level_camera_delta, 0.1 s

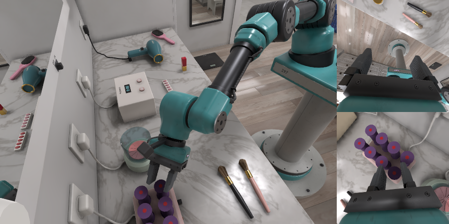R -59 481 212, -32 69 -65, -90 0 44, 37. L 320 261 171, 0 100 0, -52 0 85, 94. Camera 611, -6 73 68, 100 8 0

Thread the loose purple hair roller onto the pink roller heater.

R511472525500500500508 L500500500
